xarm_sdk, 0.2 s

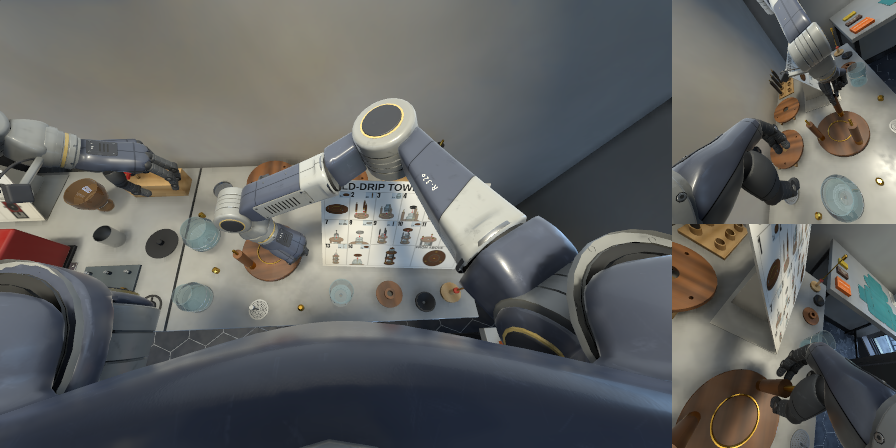R 311 120 133, 7 25 -97, -24 -93 -26, 30, tips 14 24 124, 24 69 125, 6 70 125, -10 41 66, -21 39 59. L 402 372 313, 2 -5 -100, -33 94 -5, 44, tips 15 -17 124, 24 -76 125, 6 -76 125, -10 -41 66, -21 -39 60. Base. Head -3 66. Camera 93 0 768, 41 -2 -91, -5 -100 0
right.set_servo_cartesian([311.3, 120.3, 133.2, -165.0, -0.3, -14.7])
right.set_gripper_position(262)
right.move_thumb(14.4, 24.5, 124.4)
right.move_index(24.0, 68.7, 124.9)
right.move_middle(6.5, 69.5, 125.4)
right.move_ring(-9.8, 40.5, 66.1)
right.move_little(-21.4, 39.2, 59.3)
left.set_servo_cartesian([402.5, 372.2, 312.9, -177.0, 0.2, -160.4])
left.set_gripper_position(391)
left.move_thumb(14.6, -16.9, 123.8)
left.move_index(23.9, -76.0, 125.1)
left.move_middle(6.4, -76.1, 124.9)
left.move_ring(-9.9, -40.5, 66.1)
left.move_little(-21.4, -38.8, 59.7)
base.move(0.0, 0.0, 0.0)
head.move(-2.9, 65.9)

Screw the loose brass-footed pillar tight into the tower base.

right.set_servo_cartesian([311.7, 120.3, 133.4, -165.0, -0.3, -15.0])
right.set_gripper_position(193)
right.move_thumb(15.4, 29.5, 124.4)
right.move_index(23.9, 65.7, 125.9)
right.move_middle(6.5, 64.5, 125.4)
right.move_ring(-9.8, 40.6, 65.6)
right.move_little(-21.1, 39.3, 58.9)
left.move_thumb(14.8, -16.3, 123.8)
left.move_index(23.9, -75.9, 125.1)
left.move_ring(-10.0, -40.2, 65.5)
left.move_little(-20.9, -38.8, 59.1)
